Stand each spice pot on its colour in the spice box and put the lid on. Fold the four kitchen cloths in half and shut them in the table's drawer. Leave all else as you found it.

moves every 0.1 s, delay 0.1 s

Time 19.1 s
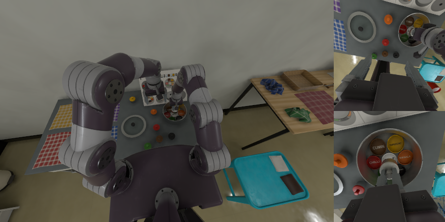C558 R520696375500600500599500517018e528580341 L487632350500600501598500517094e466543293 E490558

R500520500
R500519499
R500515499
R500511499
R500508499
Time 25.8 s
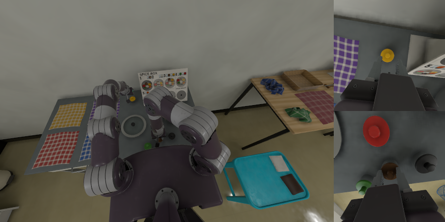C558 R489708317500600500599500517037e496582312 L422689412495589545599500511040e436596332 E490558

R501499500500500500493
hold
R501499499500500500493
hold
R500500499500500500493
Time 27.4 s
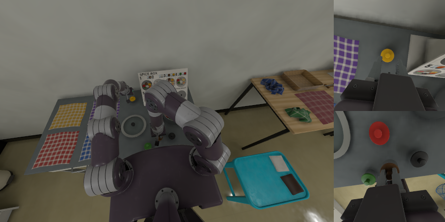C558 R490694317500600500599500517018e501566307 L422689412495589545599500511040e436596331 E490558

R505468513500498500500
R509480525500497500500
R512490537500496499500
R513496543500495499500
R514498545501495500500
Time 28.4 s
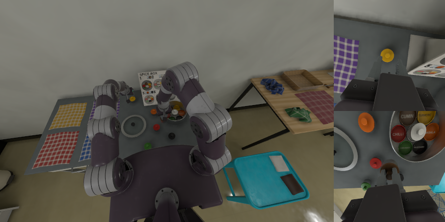C558 R499682353500600499595500531018e517565323 L422689412495589545599500511040e436596331 E490558

R514498545501495500500
R514498545501495500500
R514499544501494499500
R514499544502494499500
R513502540502495500500
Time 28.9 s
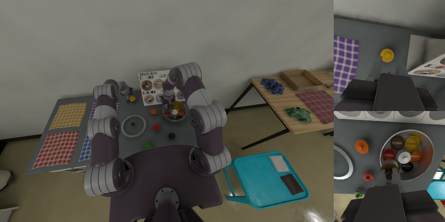C558 R506681376500600499592500540018e522573334 L422689412495589545599500511040e436596331 E490558

R511508534501496500500
R507518522
R503524510
R501523502
R501518499
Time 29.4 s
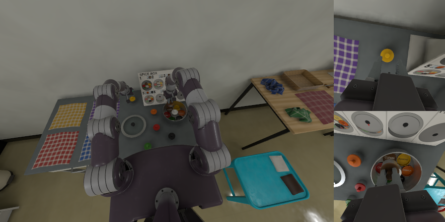C558 R510689388500600499590500544018e524585340 L422689411495589545599500511040e436596331 E490558

R500510498
hold
hold
R501499499
R501500499
R501504500
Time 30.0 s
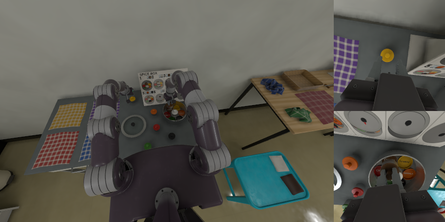C558 R510693388500600500590500544018e524587341 L422689411495589545599500511040e436596331 E490558

R500509500
R500515501
R500519501
R501520500
R501518499
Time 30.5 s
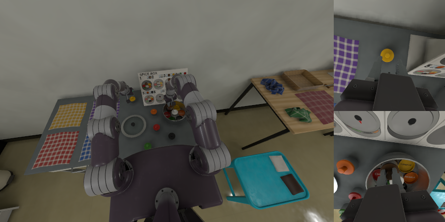C558 R510702389500600500590500544018e523594343 L422689411495589545599500511040e436596331 E490558

R500514499
R500510499
R500505499
hold
hold
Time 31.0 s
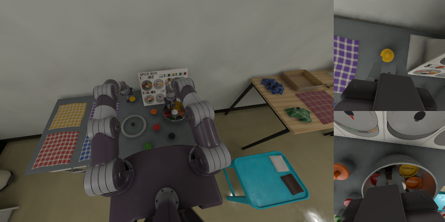C558 R510707389500600500590500544018e523599343 L422689411495589545599500511040e436596331 E490558

hold
hold
hold
R500498498
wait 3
R501499499500500500516
hold
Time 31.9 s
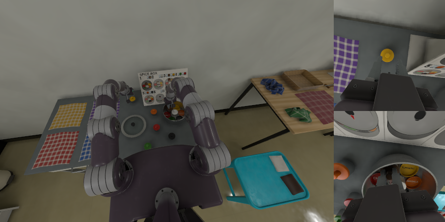C558 R510707389500600500590500544034e523598343 L422689411495589545599500511040e436596331 E490558

hold
hold
R500495499
R500487499
R500476499
R500467499
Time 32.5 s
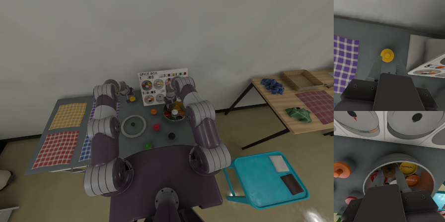C558 R510702389500600500590500544034e523594342 L422689411495589545599500511040e436596331 E490558

R503464497
R508466492500501500500
R515474485500502500500
R523485477499504500500
R529493472499505500500
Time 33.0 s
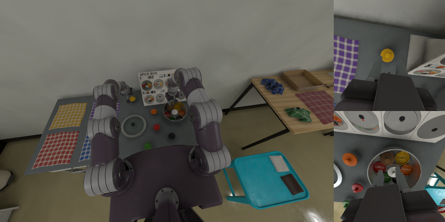C558 R516687384500600501591500542034e527578338 L422689411495589545599500511040e436596331 E490558

R531496470499505500500
R532496469500505500500
R532496468500506499500
R532496468499506499500
R532496469499505500500
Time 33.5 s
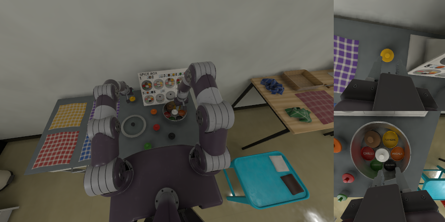C558 R532686368500600501595500532034e537568332 L422689412495589545599500511040e436596331 E490558

R532497469499505500500
R532497469500506499500
R532496468500506499500
R532496468499505499500
R530496470499505499500
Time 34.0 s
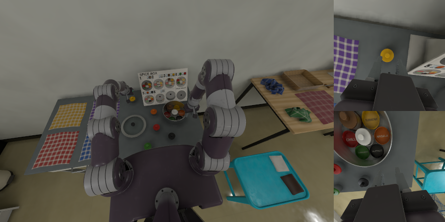C558 R548684352500600501597500523034e547562325 L422689412495589545599500511040e436596331 E490558

R526497474499505500500
R521498480500504500500
R516498484
R510498490500501499500
R504499495499501499500
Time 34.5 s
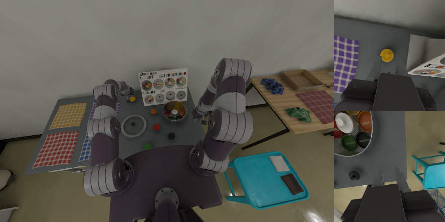C558 R558683343499600501598500518034e554559321 L422689412495589545599500511040e436596331 E490558

hold
hold
hold
L499503501
L498508503
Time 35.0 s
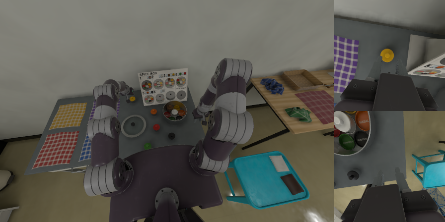C558 R558683342500600500599500517034e554559321 L422690412495589545599500511040e436597332 E490558

R500499499 L497514506
L497517507
L497520507
L497521507
L498520505
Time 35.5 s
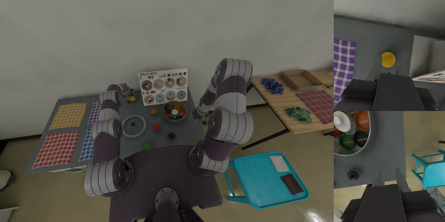C558 R558683342500600500599500517034e554559321 L421699416495589544599500511040e435611333 E490558

L499518502
L499513501
L500509500
L500504500
hold
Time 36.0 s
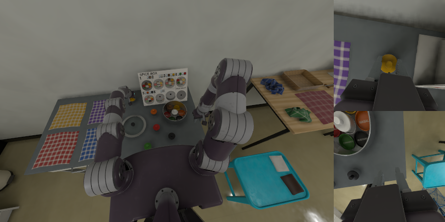C558 R558683342500600500599500517034e554559321 L420706418495589545599500511040e436621332 E490558

hold
hold
L500501498500500500493
hold
L500501498500500500493
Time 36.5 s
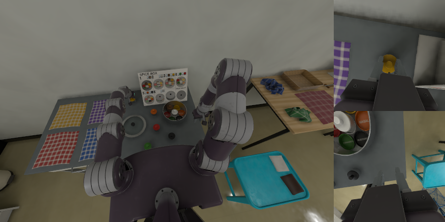C558 R558683343500600500599500517034e554559321 L420706418495589545599500511033e436621332 E490558

hold
L500501498500500500493
hold
L500501498500500500493
hold
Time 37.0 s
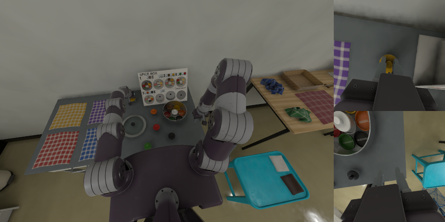C558 R558683343500600500599500517034e554559322 L420706418495589545599500512018e435621332 E490558

hold
hold
L500501498500500500493
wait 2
L501493497
L501484494
L502471492
L503463488
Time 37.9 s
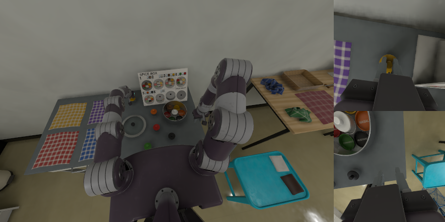C558 R558683342500600500599500517034e554559321 L421702416495589545599500512018e436611332 E490558

L508464481
L514470474499502500500
L520477468
L523481464499502499500
L524484463499502499500
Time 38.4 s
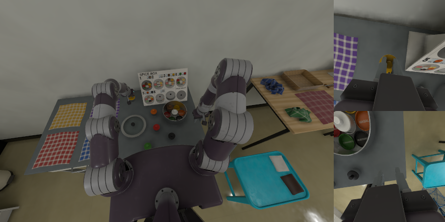C558 R558683342500600500599500517034e554559321 L427687404495589546600500510018e439585329 E490558

L524484464499503500500
L526485467499503500500
L529487472500503500500
L535492483500506499500
L541496493499508499500
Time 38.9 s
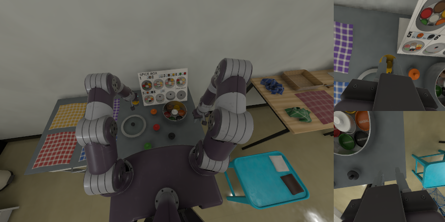C558 R558683342500600500599500517034e554559321 L441680389497589546600501505018e447573321 E490558

L545498500499509499500
L546499502500508500500
L545499503500508500500
L545498503500508500500
L545497503500508500500
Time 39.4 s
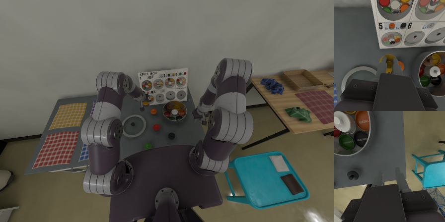C558 R558683342500600500599500517034e554559321 L464680389505589545599500490018e459572323 E490558

L545497502500508500500
L547497503500508500500
L548498503501508500500
L547498502501508500500
L547498501500509500500
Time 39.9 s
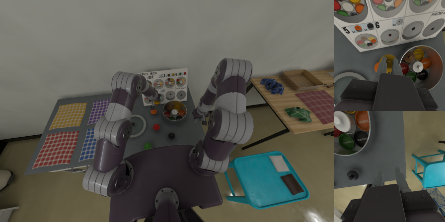C558 R558683342500600500599500517034e554559321 L488679391511589544597500475018e471575323 E490558

L546498501500509500500
L546498501501508500500
L546498501501508499500
L546499501500509499500
L543501501500509499500
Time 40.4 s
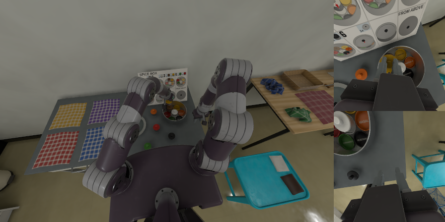C558 R558683342500600500599500517034e554559321 L512679392518589542592500461018e483581322 E490558

L538505501501508499500
L526513500501505500500
L513520500
L503521499
L499518499500500499500
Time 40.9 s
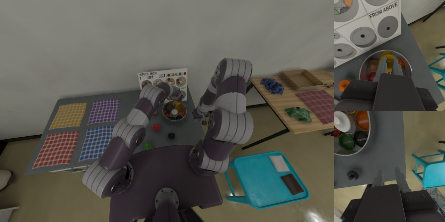C558 R558683342500600500599500517034e553559321 L526686393521589540588501452018e488592322 E490558

L498510499
hold
hold
hold
hold
hold
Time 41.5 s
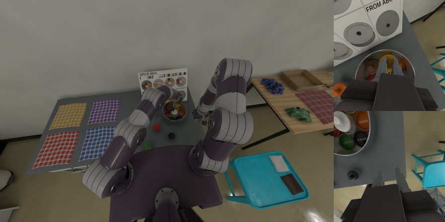C558 R558683342500600500599500517034e554559321 L526690393522589540588500452018e489594323 E490558

L498499499
hold
hold
L498502500
L498507502
L499512504
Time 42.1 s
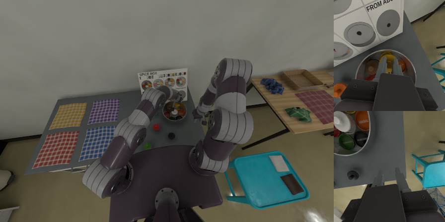C558 R558683342500600500599500517034e554559321 L526692393522589540588500452018e488596324 E490558

L499515504
L499515502
L499514500
L499511499
L499508498
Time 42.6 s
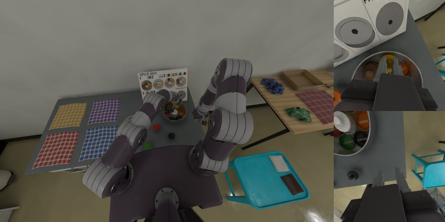C558 R558683342500600500599500517034e554559321 L526700395521589540588500452018e488604325 E490558

hold
hold
L499499499
hold
hold
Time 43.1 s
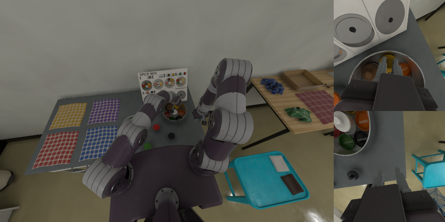C558 R558683342500600500599500517034e554559321 L526701395522589540588500452018e488605325 E490558

L500501499
L500505499
L500507499
L500506499
hold
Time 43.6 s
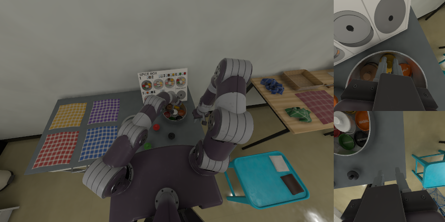C558 R558683342500600500599500517034e554559321 L526704395521589540588500452018e489608325 E490558

hold
hold
L499499499500500500516
hold
hold
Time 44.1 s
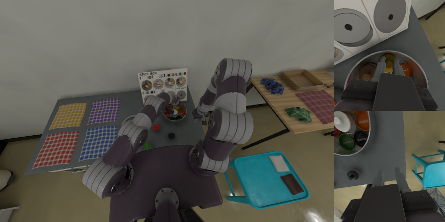C558 R558683342500600500599500517034e554559321 L526704395521589540588500452034e489609325 E490558

hold
L498490497
L496475494
L495464492
L495461490
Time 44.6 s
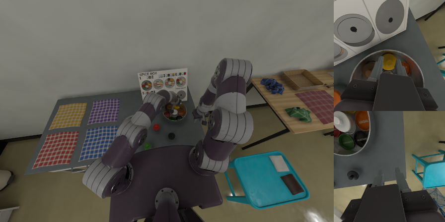C558 R558683342500600500599500517034e554559321 L525696393522589540588500452034e488599324 E490558

L496469492
L498483496
hold
L499499499500500500500
hold
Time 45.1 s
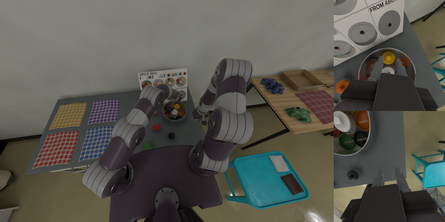C558 R558683342500600500599500517034e554559321 L524688392522589540588500452034e487591323 E490558

hold
L495498491499500501500
L489496483497499501500
L483494474496498502500
L478493467495498503500
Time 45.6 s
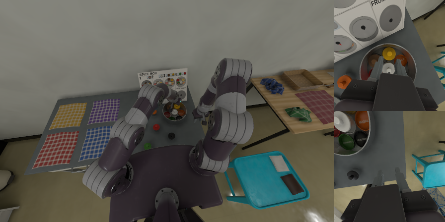C558 R558683342500600500599500517034e554559321 L520687386520591537589500454034e486585321 E490558

L475493462493498503500
L474493460492497503500
L474493460493497504500
L473493459493497504500
L473495459493498504500
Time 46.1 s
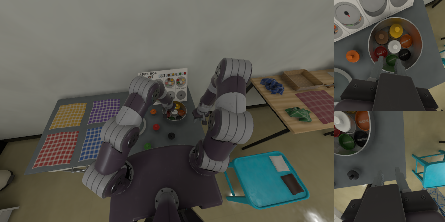C558 R558683343500600500599500517034e554559321 L507684366513595528591500458034e483571316 E490558

L473497459493498503500
L473499459493498503500
L473500459494498503500
L473501459494498502500
L473502458494497502500
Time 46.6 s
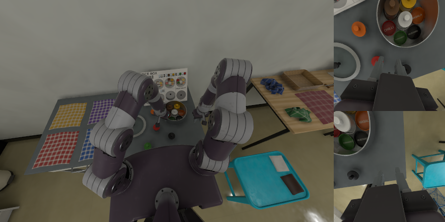C558 R558683343500600500599500517034e554559322 L494683345508598518592500461034e478563311 E490558

L473502459495497502500
L473501459495498503503
L473501459494498503500
L474501459494498503500
L474501459495498502500
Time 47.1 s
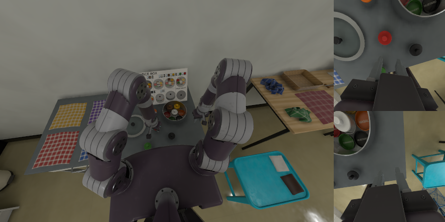C558 R558683343500600500599500517034e554559322 L480685324504600508594500465037e474559308 E490558

L473502460495498502500
L476504465495498502500
L485504477496498502500
L494502490
hold
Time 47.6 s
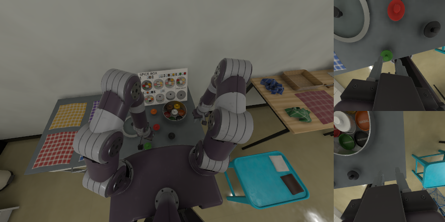C558 R558683343500600500599500517034e554559322 L471686310501600502595500468037e471560309 E490558

hold
hold
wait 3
L500500499
hold
hold
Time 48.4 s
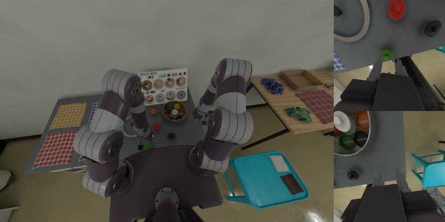C558 R558683343500600500599500517034e554559322 L471686310501600502595500468037e471560309 E490558

hold
L500504499
L499509499
L499516498
L498520497499500500500
L498523496
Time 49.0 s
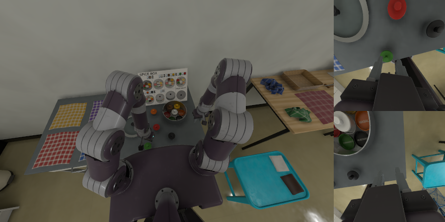C558 R558683343500600500599500517034e554559322 L471692310500600501595500468037e472566313 E490558

L497522495499499500500
L494520491
L491517488
L492515489
L495514493
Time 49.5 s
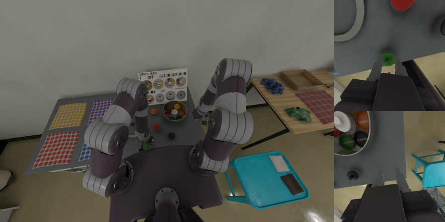C558 R558683343500600500599500517034e554559322 L468703306500600500595500469037e472578318 E490558

L498512496
L499509499
L499505499
hold
hold
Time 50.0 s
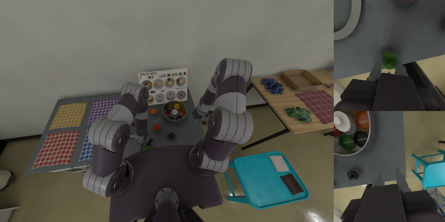C558 R558683343500600500599500517034e554559322 L467708305500600500595500468037e472583320 E490558

hold
L500499499500500500493
hold
L500499499500500500493
hold
L499500499501500500493
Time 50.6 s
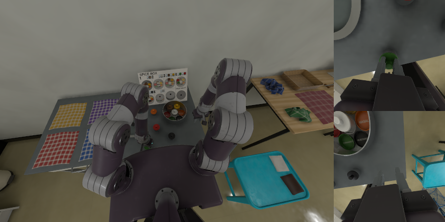C558 R558683343500600500599500517034e554559322 L468707305500600500595500468023e472583320 E490558

hold
L499499499500500500493
hold
L500500499500500500493
L500500499
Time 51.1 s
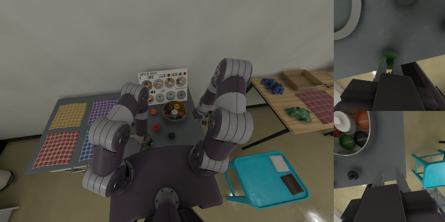C558 R558683343500600500599500517034e554559322 L467707305500600500595500468018e472583320 E490558

hold
hold
L501492501
L503483503
L508476509
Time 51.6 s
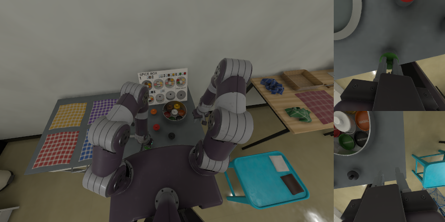C558 R558683343500600500599500517034e554559322 L468704306500600500595500468018e473579319 E490558

L514474516
L520474523
L523476526
L524477528
L524477530
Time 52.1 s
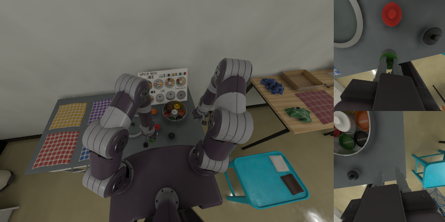C558 R558683343500600500599500517034e554559322 L479691318500600500595500468018e476565311 E490558

L524478530
L524479530
L524482531
L525487532501501500500
L526493533
